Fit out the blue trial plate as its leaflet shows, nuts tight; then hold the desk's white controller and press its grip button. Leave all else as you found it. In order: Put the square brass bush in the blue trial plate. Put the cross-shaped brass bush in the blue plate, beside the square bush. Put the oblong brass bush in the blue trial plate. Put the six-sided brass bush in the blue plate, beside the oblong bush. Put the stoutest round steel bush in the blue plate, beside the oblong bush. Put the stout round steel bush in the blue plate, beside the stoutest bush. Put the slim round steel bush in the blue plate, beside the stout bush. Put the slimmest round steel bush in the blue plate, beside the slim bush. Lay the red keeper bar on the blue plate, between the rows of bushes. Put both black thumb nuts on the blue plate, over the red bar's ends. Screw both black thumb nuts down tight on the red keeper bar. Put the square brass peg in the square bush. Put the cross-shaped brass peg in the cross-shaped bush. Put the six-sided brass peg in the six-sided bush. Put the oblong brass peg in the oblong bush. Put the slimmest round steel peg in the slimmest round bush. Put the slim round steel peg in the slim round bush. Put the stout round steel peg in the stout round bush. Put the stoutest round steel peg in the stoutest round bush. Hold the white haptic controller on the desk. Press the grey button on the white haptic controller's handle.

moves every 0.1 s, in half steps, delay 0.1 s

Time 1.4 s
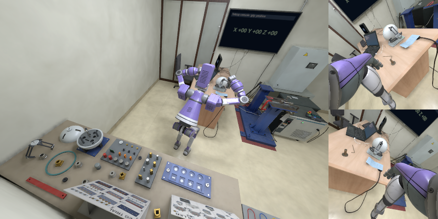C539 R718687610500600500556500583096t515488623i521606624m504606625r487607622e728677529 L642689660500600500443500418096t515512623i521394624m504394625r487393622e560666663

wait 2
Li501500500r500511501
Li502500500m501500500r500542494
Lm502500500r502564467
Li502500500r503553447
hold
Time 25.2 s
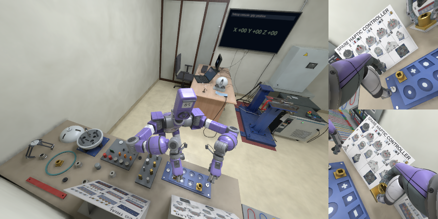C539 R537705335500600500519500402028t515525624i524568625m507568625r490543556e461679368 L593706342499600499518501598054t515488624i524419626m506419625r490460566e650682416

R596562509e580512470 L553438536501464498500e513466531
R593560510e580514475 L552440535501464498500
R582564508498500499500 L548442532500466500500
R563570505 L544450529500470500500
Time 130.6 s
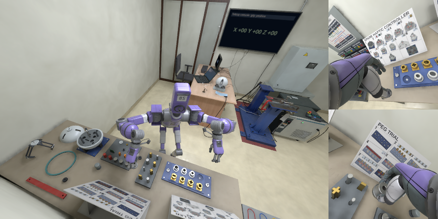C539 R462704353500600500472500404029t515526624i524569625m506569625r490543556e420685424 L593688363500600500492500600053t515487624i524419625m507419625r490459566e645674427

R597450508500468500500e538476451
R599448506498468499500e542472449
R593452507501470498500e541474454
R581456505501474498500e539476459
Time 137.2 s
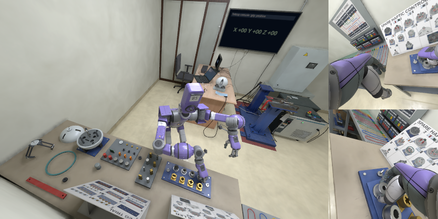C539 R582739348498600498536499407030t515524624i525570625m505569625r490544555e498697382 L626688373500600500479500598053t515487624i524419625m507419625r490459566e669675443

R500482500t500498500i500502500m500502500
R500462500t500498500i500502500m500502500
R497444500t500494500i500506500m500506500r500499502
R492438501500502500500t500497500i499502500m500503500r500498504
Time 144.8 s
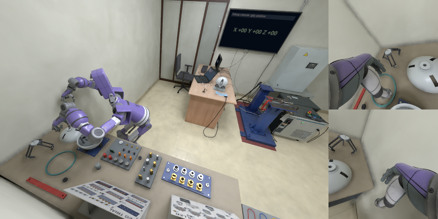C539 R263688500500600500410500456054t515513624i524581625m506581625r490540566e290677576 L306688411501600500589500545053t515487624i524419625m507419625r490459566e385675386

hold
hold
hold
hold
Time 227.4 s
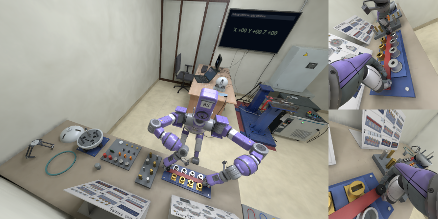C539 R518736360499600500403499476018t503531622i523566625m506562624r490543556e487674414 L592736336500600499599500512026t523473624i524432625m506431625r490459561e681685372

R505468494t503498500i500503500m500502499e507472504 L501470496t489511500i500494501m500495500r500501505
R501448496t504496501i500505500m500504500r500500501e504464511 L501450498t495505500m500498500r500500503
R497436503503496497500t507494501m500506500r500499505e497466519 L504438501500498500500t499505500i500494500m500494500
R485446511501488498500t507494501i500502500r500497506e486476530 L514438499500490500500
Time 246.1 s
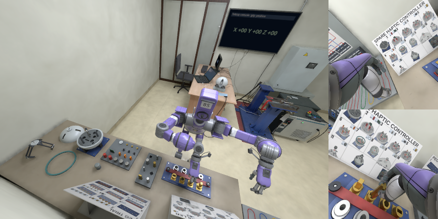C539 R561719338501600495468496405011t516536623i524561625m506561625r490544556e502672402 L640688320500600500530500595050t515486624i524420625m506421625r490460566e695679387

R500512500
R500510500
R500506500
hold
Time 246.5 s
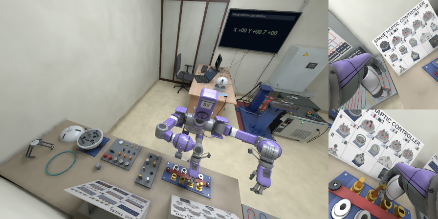C539 R561721338501600495468496405011t516536623i524561625m506561625r490544556e502674401 L640688320500600500530500595050t515486624i524420625m506421625r490460566e695679387

hold
R500514500
R500528500t503517494i498491497m499490496
R500538500e501514496
R500534500t502513496i498493498m500493497e501512496
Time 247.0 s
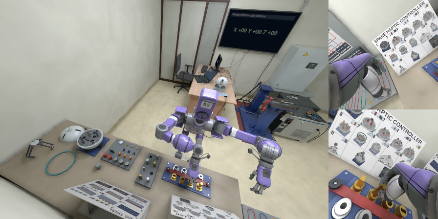C539 R561725338501600495468496405011t516536623i524561625m506561625r490544556e502676401 L640688320500600500530500595050t515486624i524420625m506421625r490460566e695679387

R499522502499502502500t500505499i500498499m501498499e503506497
R499508502t500499500i500501500m501501500
R499502502500502500500m500502500
R500502500t500498500i500502500m500502500
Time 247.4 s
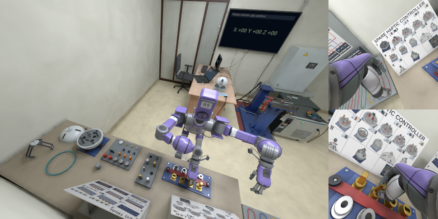C539 R561729338500600495467495406013t516534624i525562625m506562625r490544556e502677401 L640688320500600500530500595050t515486624i524420625m506421625r490460566e695679387

Rt500498500i500503500m500503500
Rt500494500i500506500m500506500r500499502
Rt499491500i500509500m500510500r500499505
R500492500i499510500m500510500r500499505
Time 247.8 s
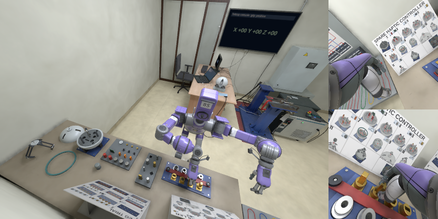C539 R561729338500600495467495406020t516531624i525566625m506565624r490543556e502677401 L640688320500600500530500595050t515486624i524420625m506421625r490460566e695679387

R500470500t500494501i498508500m501508501r500499505
R497450500t500496500i499503500m500502500r500499505
R490438502i500499500m500499500r500499504
R473446511t500498500m500498500r500499504
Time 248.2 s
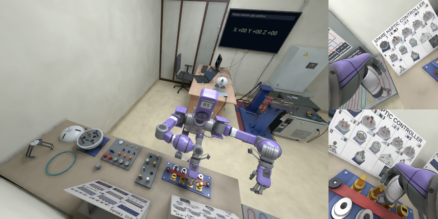C539 R560722338500600495467495406037t515523624i523575625m506574625r490541563e502673402 L640688320500600500530500595050t515486624i524420625m506421625r490460566e695679387

R442466522502500501500r500499502e454482540
R414488535503500500500e432494558
R400502542503500500500e423506568
R395506543503500500500
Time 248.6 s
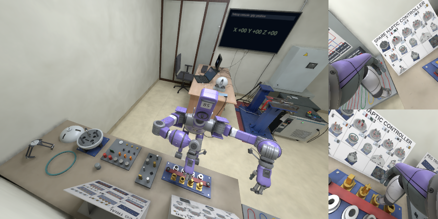C539 R547716343500600496467496406036t515521624i524573625m506572625r490540566e489672412 L640688320500600500530500595050t515486624i524420625m506421625r490460566e695679387

R392508543
R391508544504500501500
R393508544e440520591
R393508544e448522594
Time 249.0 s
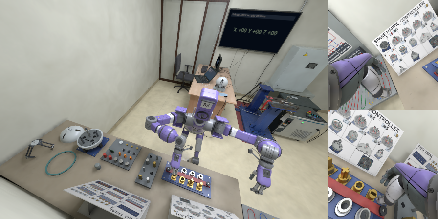C539 R526718353500600497467497406036t515521624i524573625m507572625r490540566e475676430 L640688320500600500530500595050t515486624i524420625m506421625r490460566e695679387

R391508544503500500500e454522599
R393508544e463526594
R399506541503500500500e474524585
R411506535e483520571
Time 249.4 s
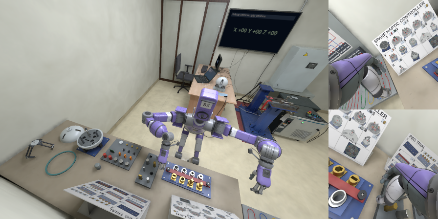C539 R504719362500600499467499405036t515521624i524573625m507572625r490540566e468681449 L640688320500600500530500595050t515486624i524420625m506421625r490460566e695679387

R430504528502500501500
R456504518
R480502509502500501500
hold
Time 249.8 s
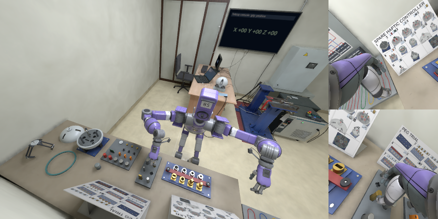C539 R491720367500600500468500405036t515521624i524573625m507572625r490540566e466684458 L640688320500600500530500595050t515486624i524420625m506421625r490460566e695679387

hold
hold
R500514500i500501500
R502528501500498500500t500505499i500498500m500497499
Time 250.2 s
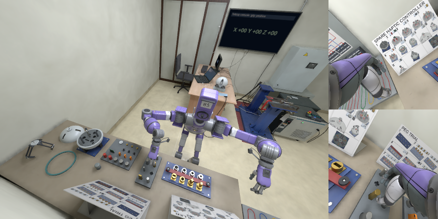C539 R491720367500600500468500405036t515521624i524573625m507572625r490540566e466684457 L640688320500600500530500595050t515486624i524420625m506421625r490460566e695679387

R502536501t500501500i500499500m500498500
R502536501t500503500
R500534500t501509498i499496499m500496499r500500498
R501528498t500503500i500496500m500496500r500499500
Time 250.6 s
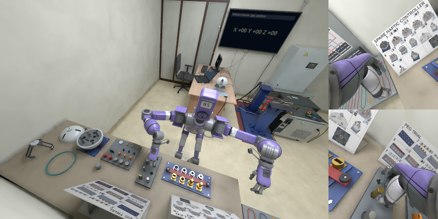C539 R492728367500600500468500405030t515525624i524571625m506570625r490540566e466686458 L640688320500600500530500595050t515486624i524420625m506421625r490460566e695679387

R500516500t500502501m500496501r500500501
Rt499499502i500498501m500497501r500500501
Rt500502501i500497501m500496501
Rt500505500i500496500m500494500
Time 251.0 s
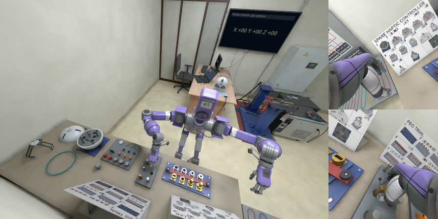C539 R492730367500600500468500405024t515527625i524567625m506566626r490540566e466687458 L640688320500600500530500595050t515486624i524420625m506421625r490460566e695679387

Rt500506500i500495500m500494500
Rt500505500i500494500m500500499
Rt500500499i500495500
Rt500503499i500499500m500498499
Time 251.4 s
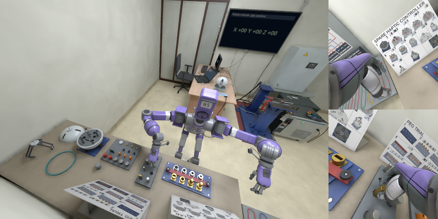C539 R492730367500600500468500405017t515531625i524563626m507563626r490540566e466687458 L640688320500600500530500595050t515486624i524420625m506421625r490460566e695679387

R501498498t500510497i499496498m499492498r500500499
R500486500t501515496i499495498m499491498r500500497
R500474500t501516495i499493497m499491497
R500462500t501518494i499493497m500491496r500500497
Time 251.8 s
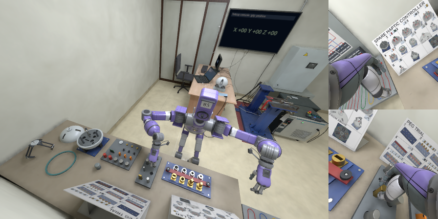C539 R492728367500600500468500405014t515532624i524561625m506562626r490540564e466687458 L640688320500600500530500595050t515486624i524420625m506421625r490460566e695679387

R500456500t501518494i499493497m500489495r500500497
R500444500t501520493i498492498m500488495
R501436498t501521492m500487494r500500497e505474491
R507428498r500500497
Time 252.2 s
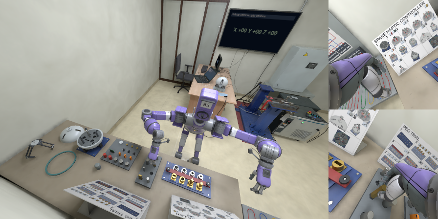C539 R492719367500600500468500405013t516533624i524560625m506562626r490540561e466683457 L640688320500600500530500595050t515486624i524420625m506421625r490460566e695679387

R512430495i499491497
R520454491r500501497
R525478489
R518494491
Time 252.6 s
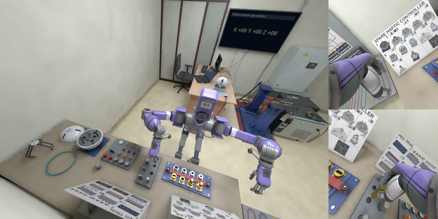C539 R495708366500600500469500405012t516534624i524560625m507562626r490541557e467679453 L640688320500600500530500595050t515486624i524420625m506421625r490460566e695679387

Rt500520493i498492497r500501499
hold
hold
R519498493
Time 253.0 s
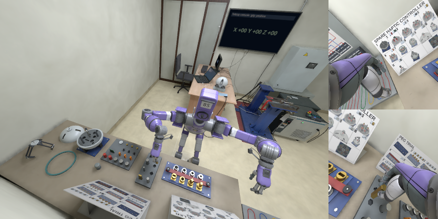C539 R496708365500600500468500405012t516533624i524560625m507562626r490542556e467679452 L640688320500600500530500595050t515486624i524420625m506421625r490460566e695679387

R541498482500498500500
R565498471500496500500e517480449
R580500463498496499500e523476438
R594500459497496500500e529476428
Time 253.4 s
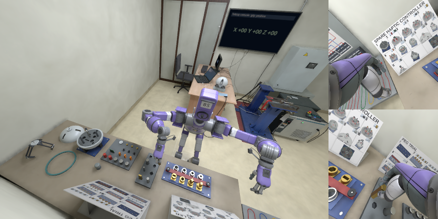C539 R505708361500600500470500405012t516533624i524560625m507562626r490542556e470675443 L640688320500600500530500595050t515486624i524420625m506421625r490460566e695679387

R597500458497496500500e535478423
R597498458497494500500e544474422
R598498457
R597498455498494499500
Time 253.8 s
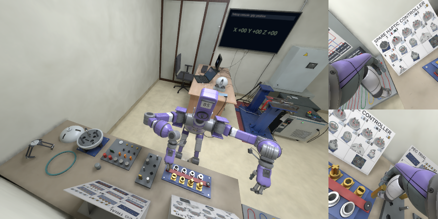C539 R525708352500600498473498404012t516533624i524560625m507562626r490542556e479671427 L640688320500600500530500595050t515486624i524420625m506421625r490460566e695679387

R595502457
R578518466497496500500m499486493r499501500e547496443
R559534476e537500458
R531542487
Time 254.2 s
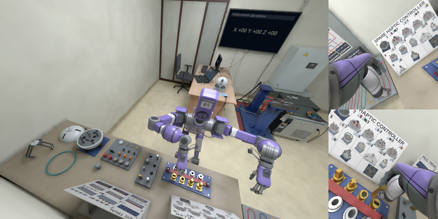C539 R543710344500600498476498403012t516533624i524560625m506561626r490543556e489670414 L640688320500600500530500595050t515486624i524420625m506421625r490460566e695679387

R511536493
R501522498500498500500
hold
R499498502
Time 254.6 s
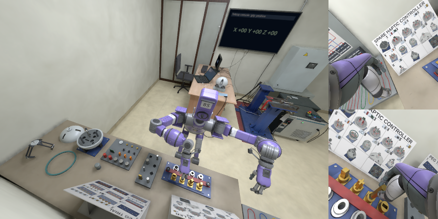C539 R545716342500600497477497403012t516533624i524560625m506561626r489543556e489672412 L640688320500600500530500595050t515486624i524420625m506421625r490460566e695679387

hold
R500500500
R502506501499496502500
R503512500499492502500
